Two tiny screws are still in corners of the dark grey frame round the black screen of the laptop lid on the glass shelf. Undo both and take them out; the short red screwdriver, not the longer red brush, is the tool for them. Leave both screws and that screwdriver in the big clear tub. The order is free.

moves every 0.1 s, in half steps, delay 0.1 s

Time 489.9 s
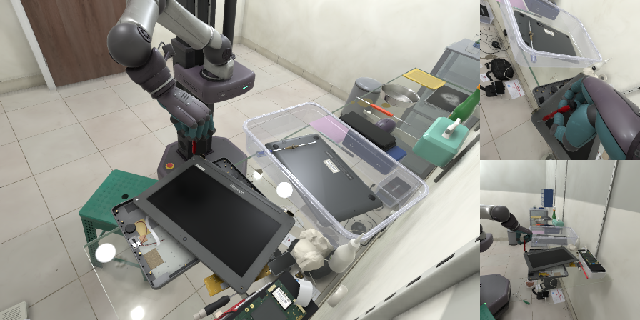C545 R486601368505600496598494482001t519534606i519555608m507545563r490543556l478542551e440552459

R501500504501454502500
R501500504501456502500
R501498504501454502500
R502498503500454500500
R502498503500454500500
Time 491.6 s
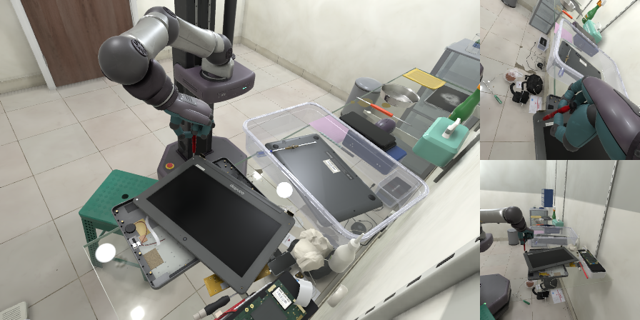C545 R486600368506600500593495536001t518534606i519555608m507545563r490543556l478542551e453565441

R521446507496500501500
R537432509490500500500
R561416513483498501500
R583412516477496500500
R603418516475496497500
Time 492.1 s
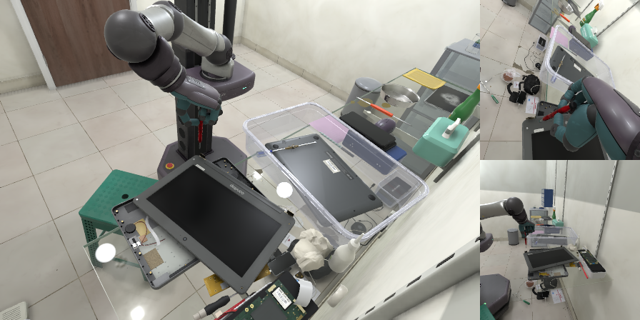C545 R491590369506600496593496537001t518534606i519555608m507545563r490543556l478542551e456560442

R618432515474496495500e515454526
R629452509475498494500
R638468505477498493500
R642480501477498490500
R644486500477500490500
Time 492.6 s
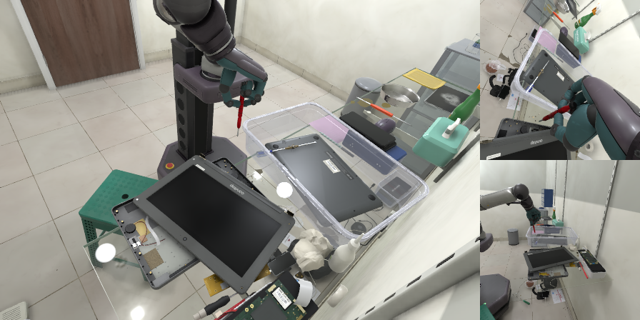C545 R514577370508597479592500539001t518534606i519555608m507545563r490543556l478542551e460551447

R644492500477500490500
R643500498478500492500
R640516498481500492500
R639530496483500491500
R637540497484500492500
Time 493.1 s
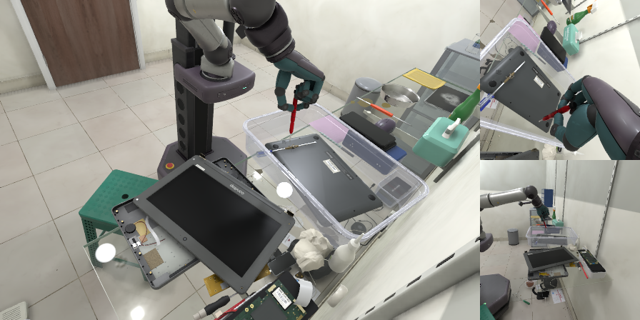C545 R544576369514593465592501539001t518534606i519555608m507545563r490543556l478542551e469548447

R634544497484500492500
R624548497485500494500
R612550497485500494500
R586556497488500494500
R565558495
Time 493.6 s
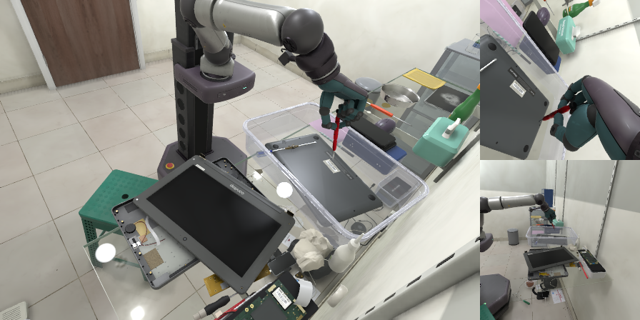C545 R570585368518588456592500539001t518534606i519555608m507545563r490543556l478542551e479550442

R544560494493500498500e513528477
R534558494493500498500
R525548496
R517534499
R510518500
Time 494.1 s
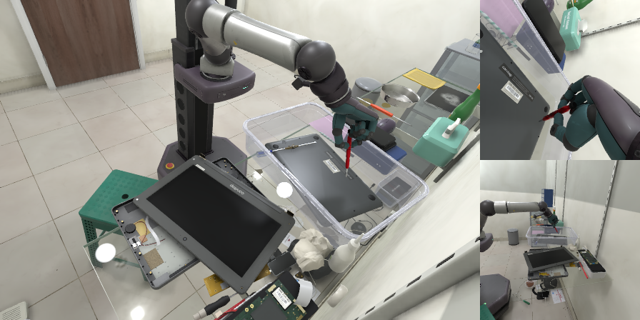C545 R581597367520585452592500539001t518534606i519555608m507545563r490543556l478542551e482555439

hold
hold
hold
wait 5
R498504501
R497512502
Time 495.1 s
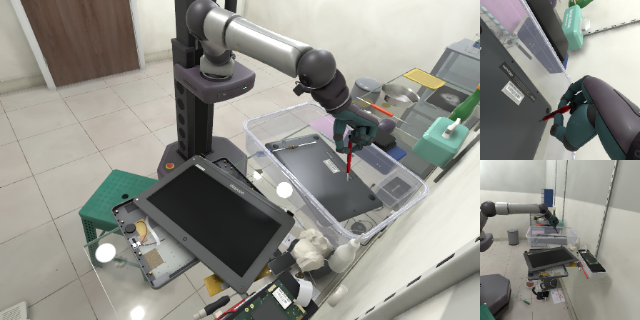C545 R582599366520585451592500539001t518534606i519555608m507545563r490543556l478542551e483556438

R497522502
R498528504
R498530507503500500500
R496530511504500502500
R492526516508500504500
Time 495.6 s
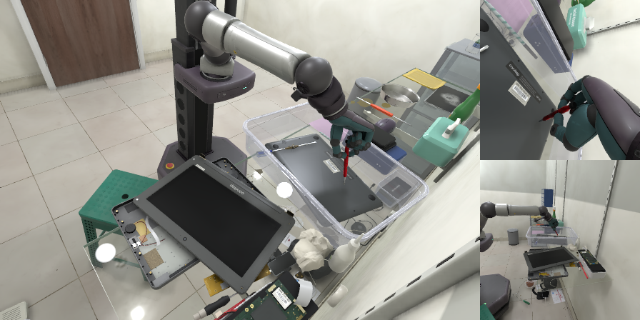C545 R582604367520585452592500539001t518534606i519555608m507545563r490543556l478542551e482557437

R490524520511500504500
R488522520512500506500
R488522520514500505500
R488524520514500505500
R489526519515500506500
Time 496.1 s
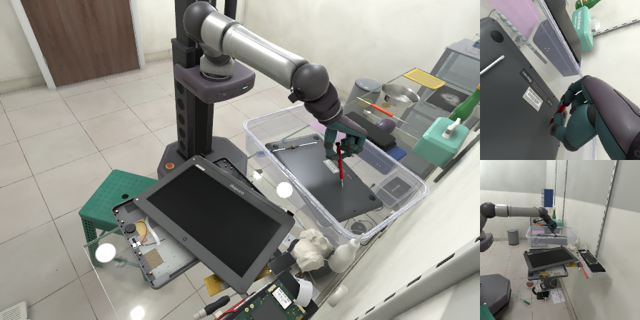C545 R580609370517589458592500539001t518534606i519555608m507545563r490543556l478542551e481557437

R489526519515500506500
R491526517515500506500
R491526515514500505500
R493526511512500506500
R495524509511500504500
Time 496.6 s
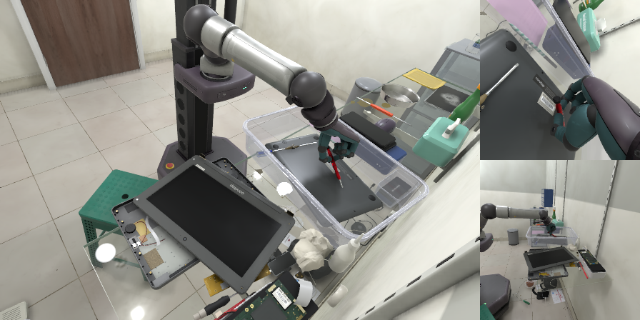C545 R577615374514594467592500539001t518534606i519555608m507545563r490543556l478542551e481559436

R496520508509500505500
R495520506508500504500
R496518505508500504500
R495516504507500502500
R497512502507500502500
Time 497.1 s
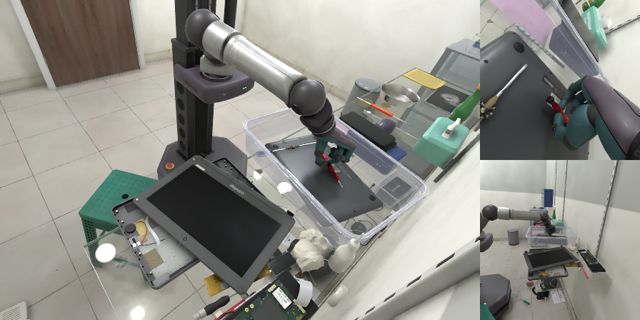C545 R576620375511596474592500539001t518535606i519555608m507545563r490543556l478542551e482561435

R497508502
hold
hold
hold
Rt500504499i501496498
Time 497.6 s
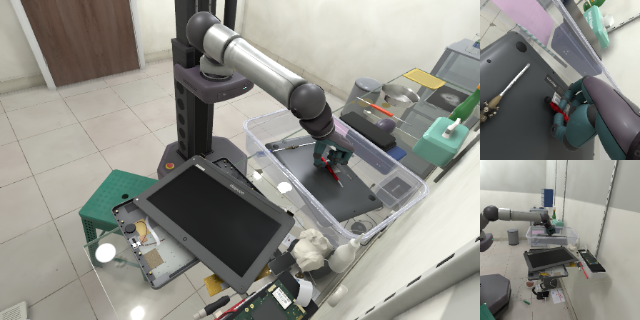C545 R576621375510597476592500539001t518535606i519555608m507545563r490543556l478542551e483562434

Rt500501499i500499499
Rt500499500i500501500
Rt500497500i499503500
Rt500494500i499505500
Rt500493501i499509499m500499505r500499502l501498503
Rt499498500i499506500m500499506r500498506l500499503
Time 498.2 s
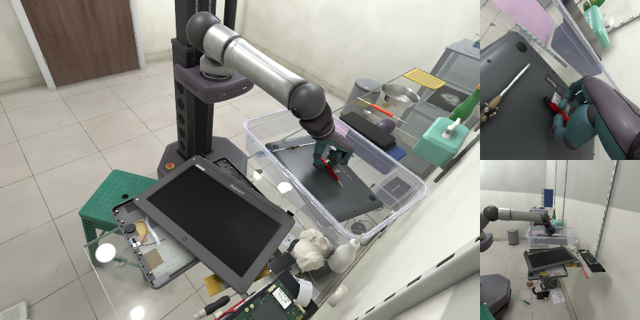C545 R576621375510597476592500539005t518531606i518558608m507545563r490543556l478542551e483562434

Rm500500506r500500505l500499504
Rm500500506r500499503l500499502
Rt500501500m499499505r500500502l500500502
Rr500500502l501498503
Rr500500502
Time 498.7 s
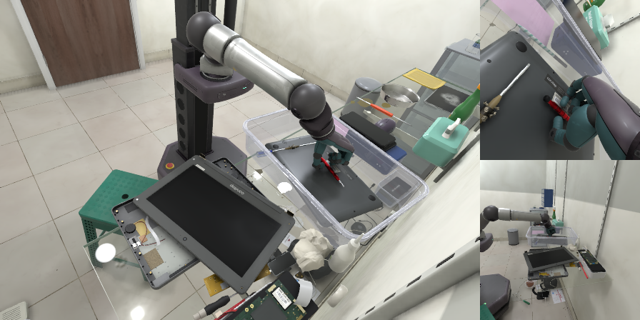C545 R576621375510597476592500539010t517529606i518564608m507544572r490541562l478540556e483562434

Rm500500501r500500502l501499503
Rr500500502
Rr500500502
hold
Rr500499501
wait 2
R500492503
R500482503
R497464502500504500500
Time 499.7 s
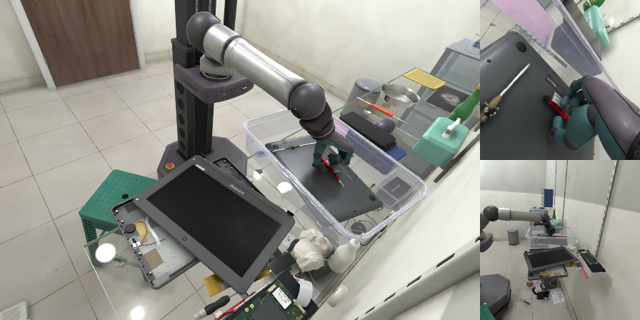C545 R576621375510597476592500539009t517530606i518564608m506543574r490540566l478539560e483562434

R491446502503508500500t500505500i501495500
R476424501504518502500t501505498i501495498r500500499l500500499
R462406499506528501500t500504500i500496500r501500500l501500500
R446398499507540502500t500504498i500495498m500500499r500500499l501500499
R439402499508544501500t501510495i502490495m500500497r500500497l501501498
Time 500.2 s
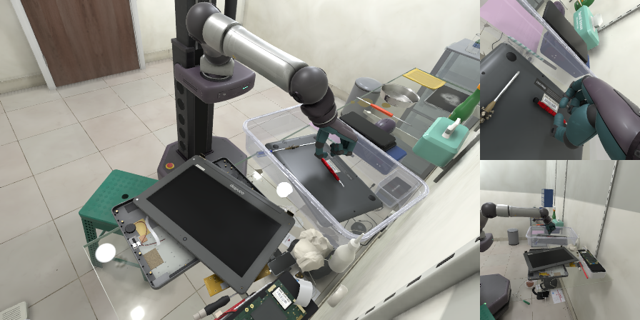C545 R573610375507597477595500532003t518534606i518560607m506543574r490540566l478539559e482556438

R429424500509548498500t500499499i500498499m500500501r499500500l500500501
R422450497509550498500t501504498i501495498m500500499r500500499l500500499e454450551
R416474496508550497500t499495504i499506504m500500502r500500502l500500502
R414486496508550497500l500500501
R414492496508550497500
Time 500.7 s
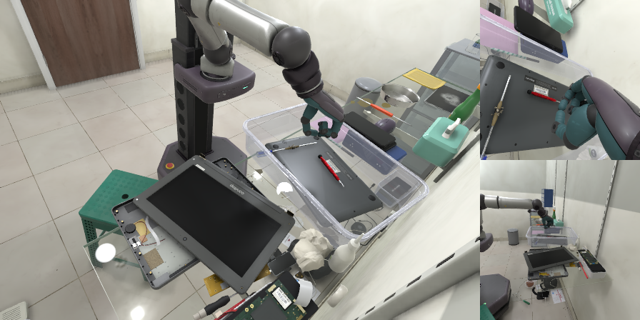C545 R559596374501598481600499499000t518539604i519554605m506543572r490540565l479539558e474544448

R412492495509550495500
R412494495509550495500
R411494496506550495500
R411494496506550495500
R411494496508548497500
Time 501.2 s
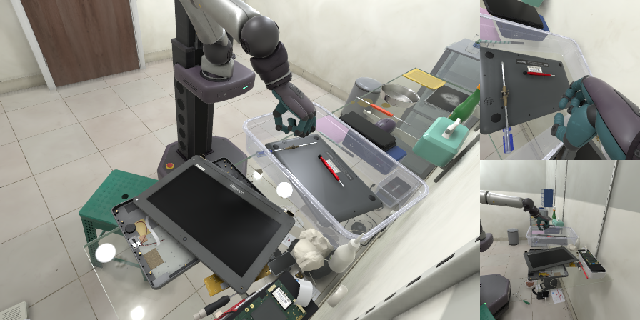C545 R541595373499599487593497465001t517535607i519559608m506543574r490540566l479539560e467536460

R412494495508548497500
R412494495508548497500
R412494495508550497500
R411494496508550497500
R411494496508550497500
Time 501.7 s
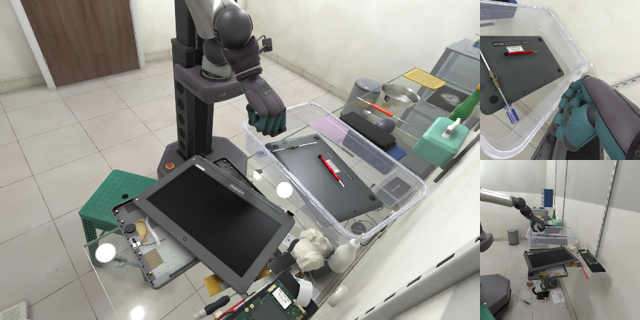C545 R524594372498600493576497435001t517535607i519559608m506543574r490540566l479539560e465530470

R411494496506550495500
R408504495506548495500
R404518496505546496500
R397540494504544499500
R394558494502540499500
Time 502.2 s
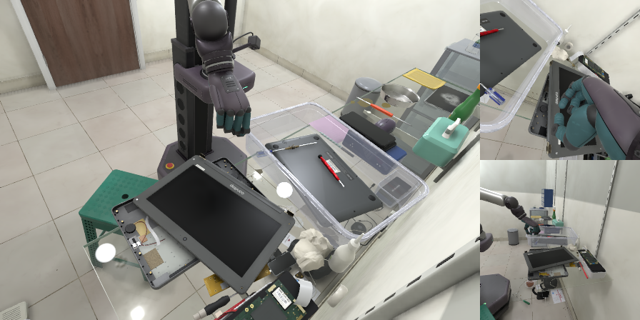C545 R506595370500600499550499413001t517535607i519559608m506543574r490540566l479539560e467526477

R397570494502536499500
R407576494500530500500
R434572496500522500500
R459568499e485514484
R480552500498506501500e488512484
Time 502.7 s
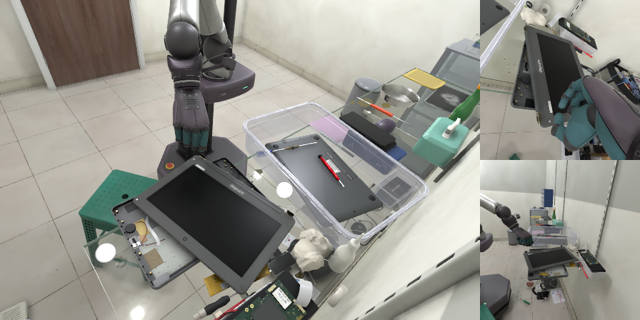C545 R486608368500600500527500404001t517535607i519559608m506543574r490540566l479539560e465526477

R492536503e491508489
R498518501e497504492
hold
R501502502
hold
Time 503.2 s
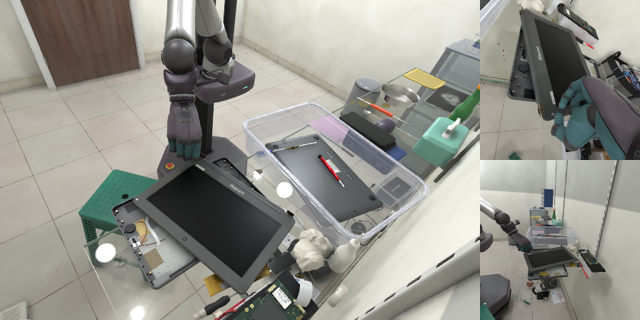C545 R484616368500600500525500403001t517535607i519559608m506543574r490540566l479539560e463528474

hold
hold
R500504503
R500510503
R501516504
R501516504
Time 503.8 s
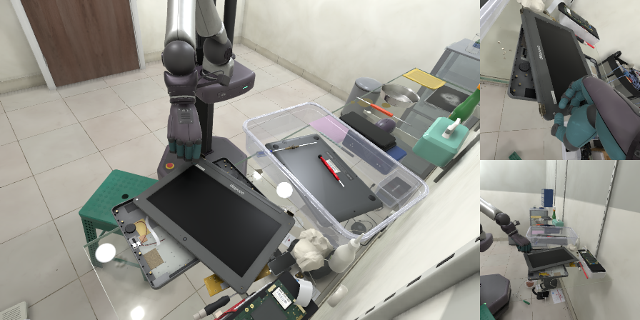C545 R484617368500600500525500403001t517535607i519559608m506543574r490540566l479539560e463528474

R502512503
hold
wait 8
R500500503
R500502503
hold
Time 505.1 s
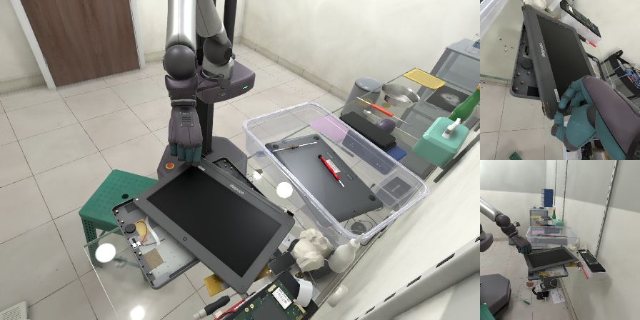C545 R484619368500600499525500403001t517535607i519559608m506543574r490540566l479539560e463529473

R500502503
R501502502
R501502502
R501504502
hold
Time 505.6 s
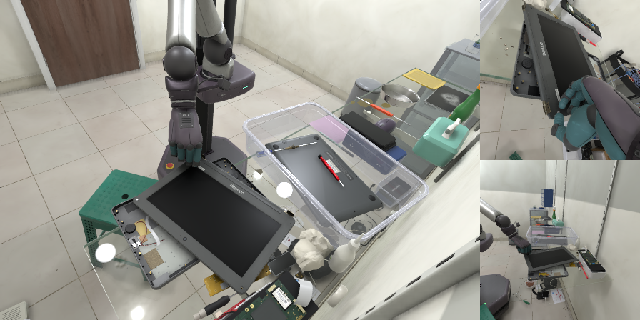C545 R484620369500600499525500403001t517535607i519559608m506543574r490540566l479539560e463529473

R500504503
hold
R500498503i499500500
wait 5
Rt500502500i500498500
Rt500505500i500495500
R498500501i501495500
Ri501495500
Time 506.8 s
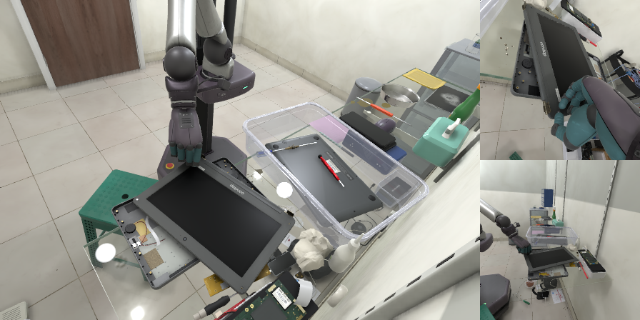C545 R484620369500600499525500403000t517537607i518558608m506543574r490540566l479539560e463529473

Rt500502500i501495500
R501502502t500503500
Rt500499499i500499499
Rt500502498i500498498m500501499r500500499l500500499
Rt501503497i500496497m500500497r500500497l501500497
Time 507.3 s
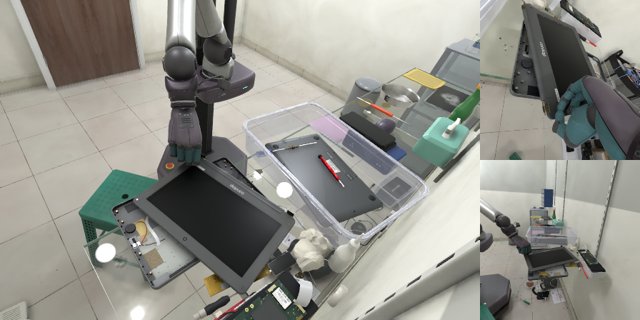C545 R484620368500600499525499403000t517540607i519553608m506543574r490540566l479539560e463529473

R500502503
Rm500500497r500500497
Rm500500497r500500497l501500498
Ri501497499m500500497l500500498
Rm500500497r500500497l500500498
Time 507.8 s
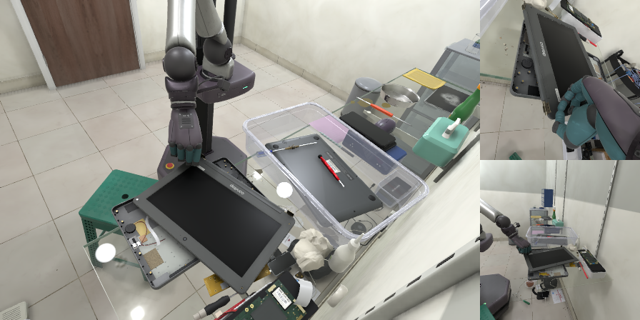C545 R484620368500600499525499403000t517539606i519553607m506544570r490540562l479539556e463529473

Rm500500497l500500498
hold
Rm500501498r500501498l500501498
hold
hold
Rm500500499r500501499l500501499
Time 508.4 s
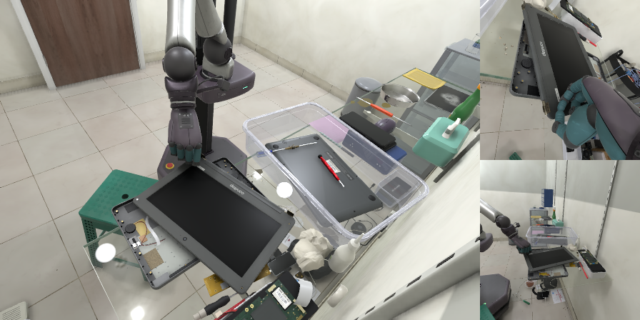C545 R484620368500600499525499403000t518539606i520553608m506544565r490541558l478540553e463529473

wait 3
R501498504
R501496504
R502490503
R501484502
R501476502
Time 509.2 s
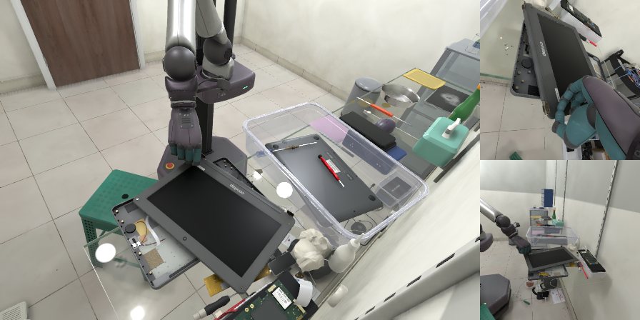C545 R484620369500600500525500403000t518539606i520553608m506544564r490541557l478541552e463529473

R500474503i500496498r499501500
R498474501t500503499
hold
R498488501
Rt500502499i500498498m500500501r500500501l501500501
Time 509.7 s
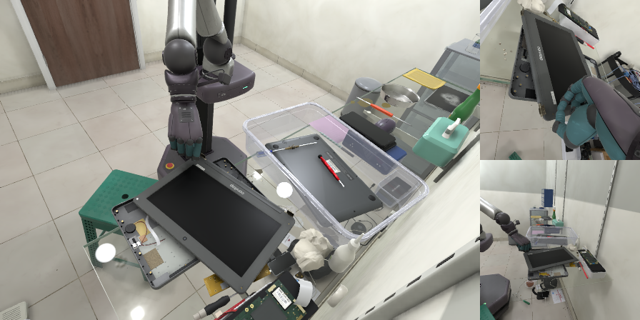C545 R484615369500600499525499403000t517540606i519553608m506544564r490542557l478541552e464528475

Rm500500502r500500502l501500502
Rm500500503
Rl500499502
R504496499r500499501
R514490495m500500501
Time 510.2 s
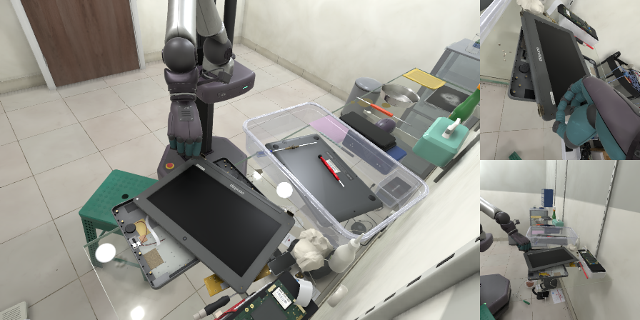C545 R484615369500600499525500403000t517540605i519553608m506544567r490542560l478540554e464528475

R530476487
R550460474
R570444463500500500500
R583434456
R592434459
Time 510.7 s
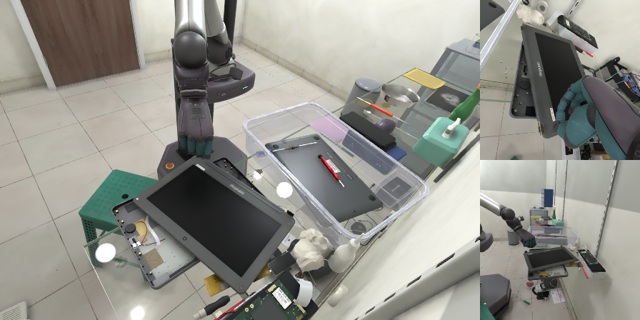C545 R492609364500600500525500403000t517540605i519553608m507544568r490541560l478540555e467527473

R601440467
R611454483
R618468499
R623480511
R626486519
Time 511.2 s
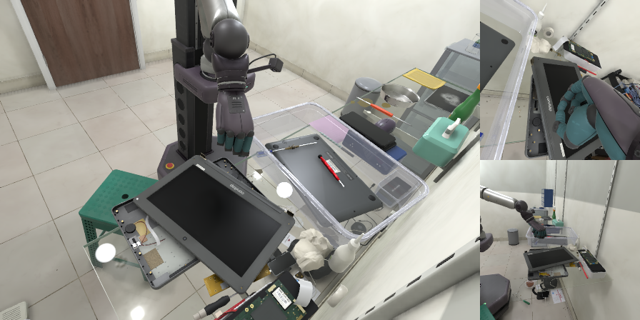C545 R514599359500600500525500403000t517540605i519553608m507544568r490541560l478540555e478528468

R628490522e552500492
R628494522
R627502523
R624514526
R613530529
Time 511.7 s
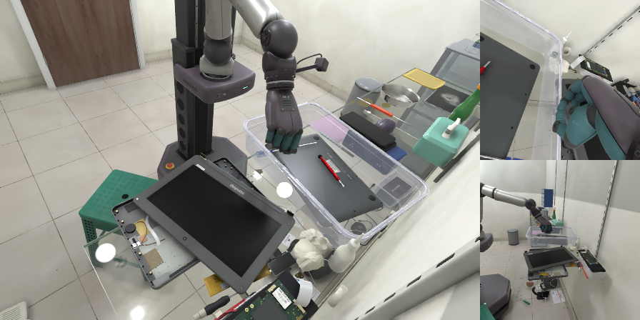C545 R539598363500600500524500403000t517540605i519553608m507544568r490541560l478540555e489528467

R599548530
R577566524
R556578520
R535582513
R523578510
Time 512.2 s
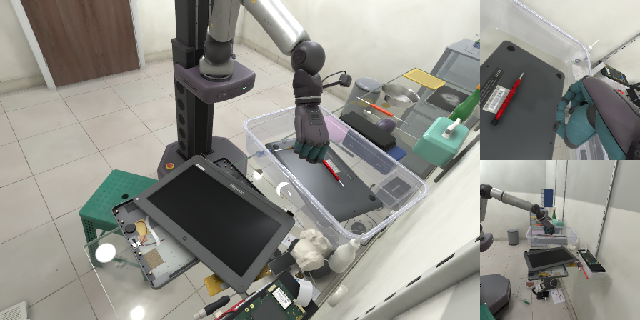C545 R557609368500600500524500403000t517540605i519553608m507544568r490541560l478540555e499530464

R513564507
R506546505
R502530503
R500518503
R500510503
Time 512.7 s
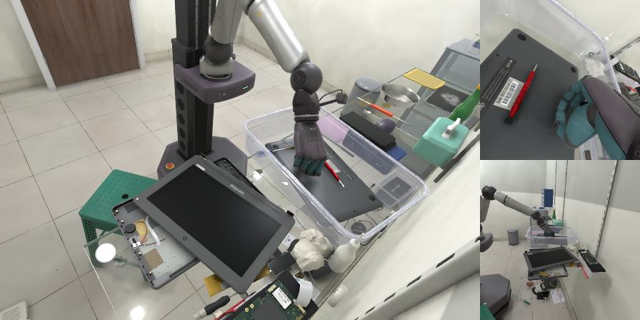C545 R559620369500600500524500403000t517540605i519553608m507544568r490541560l478540555e503532462

hold
hold
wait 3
R497498500
hold
hold
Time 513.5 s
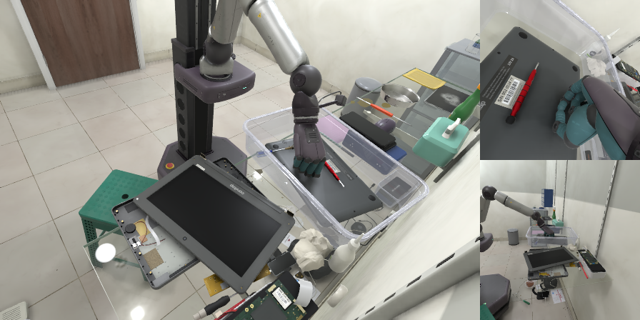C545 R559621369500600500524500403000t517540605i519553608m507544568r490541560l478540555e504533461

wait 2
Rt500501500i500499500
Rt500501500i500499500
Rt500498500i500502500
R498496501t500494501i499507500m500500502r500500502l500500502
Rt500494501m500499504r500500503l501499503
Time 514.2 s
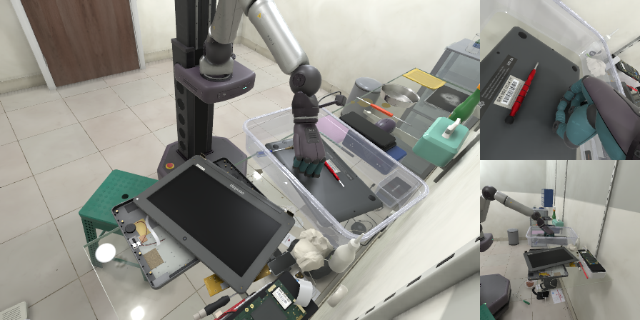C545 R559621369500600500524500403000t517540606i519553608m507544568r490541560l478540555e503533461

Ri499505500
Rt500498500m500499503r500500502l501499502
Rm500500502r500500502l500500502
Rm500500502r500500502
hold
Rm500501501r500499501
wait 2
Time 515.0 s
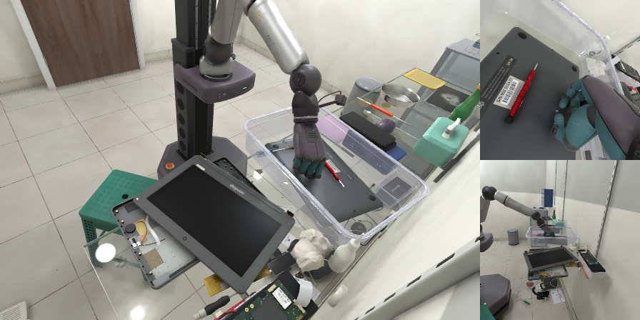C545 R559621369500600500524500403003t517534606i518561608m507543574r490540566l478539559e503533461

R498494501
R498484501i500499500e490500497
R494462499t501503499i501497499
R488438497502502499500t501500500i500499500
R474412492t500502499i500497499
R461398489t500500501i500501500
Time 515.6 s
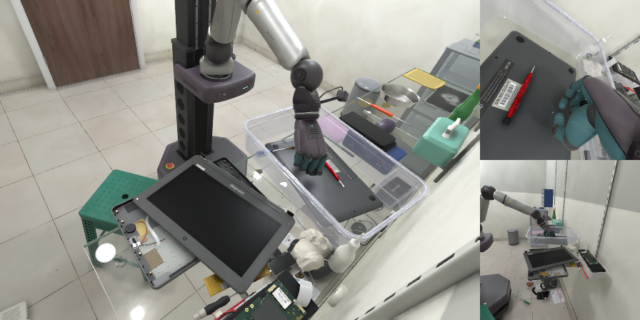C545 R559617369500600500524500403001t518535606i519559608m507544574r490540566l478539559e501532462

R441402483
R420420476
R400448469
R382472462
R371488458
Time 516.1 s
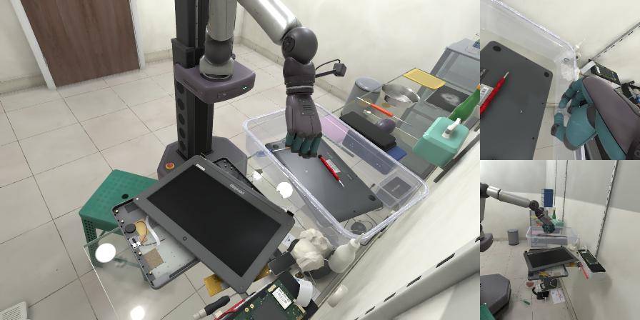C545 R547600365500600500524500403002t518535607i519560608m507544574r490540566l478539559e493529466

R366496457
R364502456
R364510458e437518481
R366518457e434524477
R366522457e434528473
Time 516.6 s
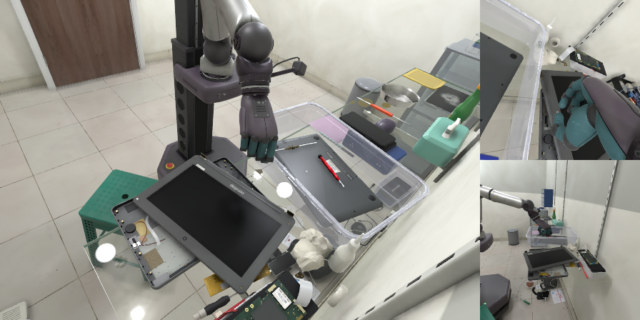C545 R521599355500600501524500403002t518535607i519560608m507544574r490540566l478539559e482530463

R366526457e436532473
R366526457e437536471
R367528459
R367526459
R367526459
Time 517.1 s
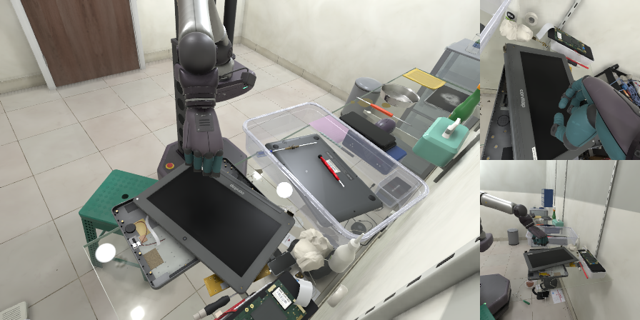C545 R494604346500600501524501403002t518535607i519560608m507544574r490540566l478539559e469537458

R369526458
R377530462
R386532464
R409538474
R431538480
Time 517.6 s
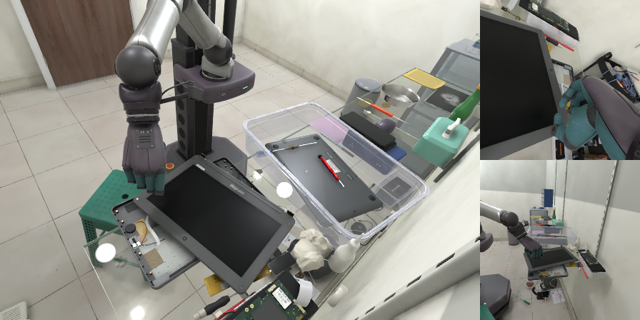C545 R468610337501600501524501403002t518535607i519560608m507544574r490540566l478539559e458548451

R456534489
R472526494
R486514498
hold
hold
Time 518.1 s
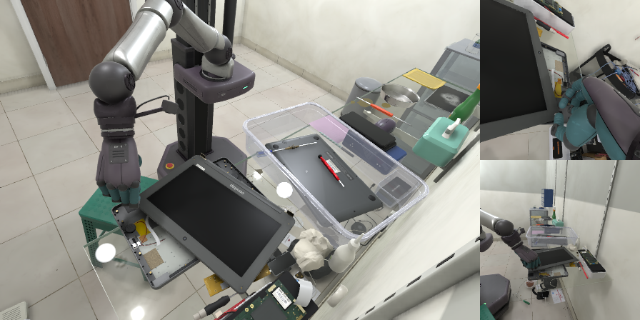C545 R459617334501600501524500403002t518535607i519560608m507544574r490540566l478539559e454554447

hold
hold
hold
R502498503
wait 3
R501502504
R500504503
R498508504
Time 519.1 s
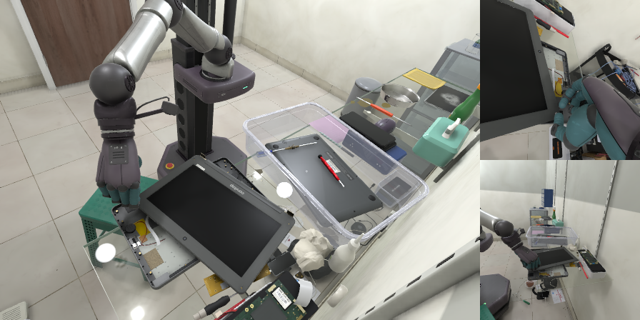C545 R459617334500600501524500403002t518535607i519560608m507544574r490540566l478539559e454554447

R498508504
R500506503
hold
hold
hold
R500498503
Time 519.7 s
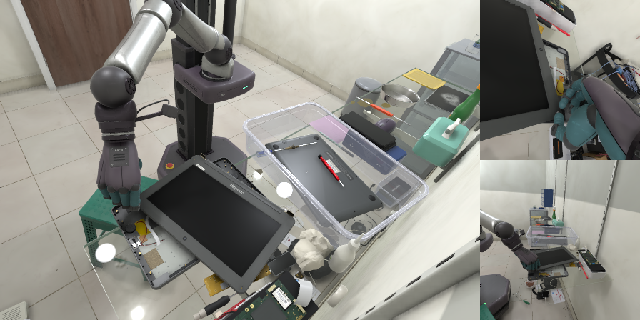C545 R459619334500600500524500403002t518535607i519560608m507544574r490540566l478539559e454555447

R500500503
R498500501
R498500501
R498500501
R500502503
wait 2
